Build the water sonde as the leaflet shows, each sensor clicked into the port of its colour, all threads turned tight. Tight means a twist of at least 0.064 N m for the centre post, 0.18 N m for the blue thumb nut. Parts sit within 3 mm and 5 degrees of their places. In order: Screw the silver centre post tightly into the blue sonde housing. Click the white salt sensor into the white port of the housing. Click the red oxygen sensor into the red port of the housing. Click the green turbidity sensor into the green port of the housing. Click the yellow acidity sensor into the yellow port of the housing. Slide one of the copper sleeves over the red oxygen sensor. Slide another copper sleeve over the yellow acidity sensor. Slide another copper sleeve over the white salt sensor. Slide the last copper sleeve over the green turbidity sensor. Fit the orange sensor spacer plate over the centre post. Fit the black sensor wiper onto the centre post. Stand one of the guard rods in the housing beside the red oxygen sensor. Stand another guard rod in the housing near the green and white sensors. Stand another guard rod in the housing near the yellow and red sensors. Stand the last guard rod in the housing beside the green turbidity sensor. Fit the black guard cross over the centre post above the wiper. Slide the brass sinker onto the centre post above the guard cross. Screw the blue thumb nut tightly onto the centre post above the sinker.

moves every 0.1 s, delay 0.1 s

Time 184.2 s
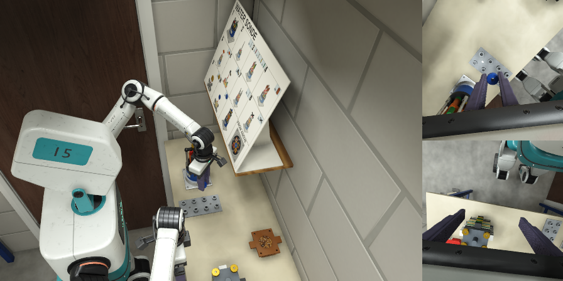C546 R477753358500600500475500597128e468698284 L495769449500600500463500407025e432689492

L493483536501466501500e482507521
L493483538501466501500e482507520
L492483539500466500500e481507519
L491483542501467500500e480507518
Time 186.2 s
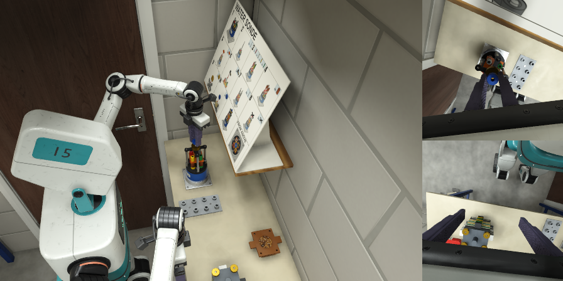C546 R477753358500600500475500597128e469698284 L487757491500600500567500426025e415697510

L500508500
hold
hold
L500502500500522500500
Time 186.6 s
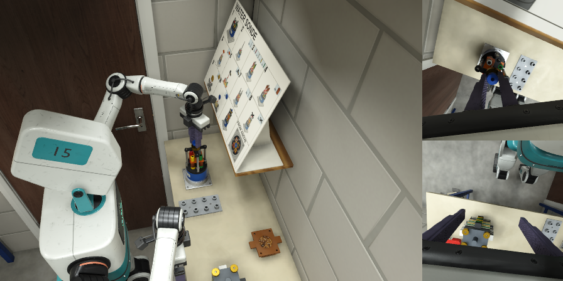C546 R477753358500600500475500597128e469698284 L487759491500600500567500426025e415698510

L500502500499544500500
L500502499499552500500e501507503
L500502499500553500500
L500502499500554500500
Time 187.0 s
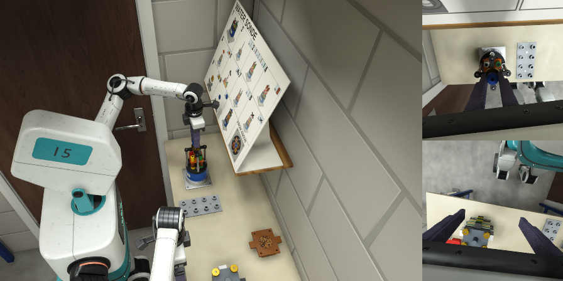C546 R477753358500600500475500597128e468699284 L487759491500600500512500401025e415701512

L500501500499554500500
L500501500500553500500e502505503
L500501500500553500500
L500501500500553501500
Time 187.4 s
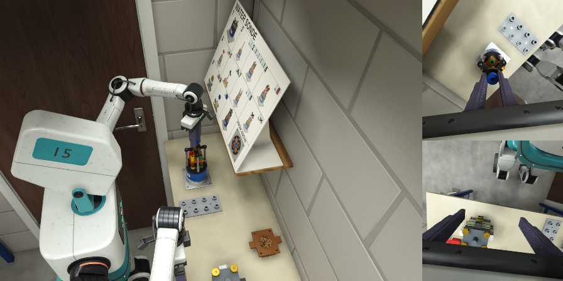C546 R477753358500600500475500597128e468698284 L487759491500600500436500423025e416704513

L500501500500553501500
L500501500500553500500e501504501
L500501500500553500500
L500501500500553500500
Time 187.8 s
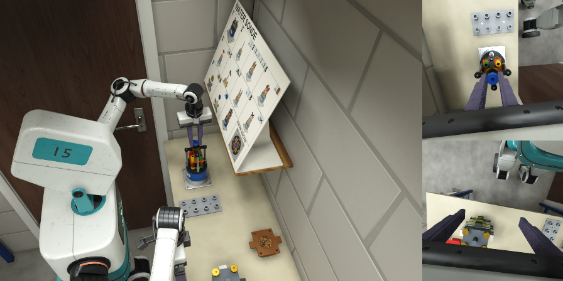C546 R477753358500600500475500597128e468699284 L487759491500600500400500493025e417706514

L500501500500552501500
L500501500500552500500e502503501
L500501500500553500500
L500501500500553500500
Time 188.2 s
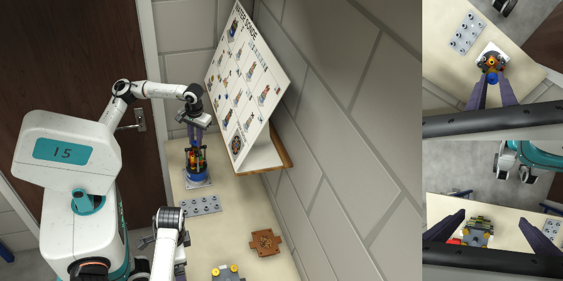C546 R477753358500600500475500597128e468698284 L487759491500600500425500567025e418709515

L500501500500552501500
L500501500500552501500e502503500
L500501500500549500510
L500501500500531500508
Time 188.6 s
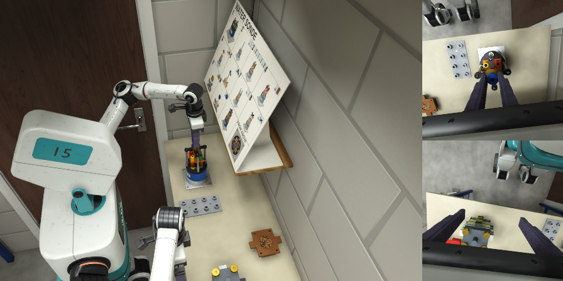C546 R477753358500600500475500597128e468699284 L487759491500600500495500600025e418711515

hold
hold
hold
hold
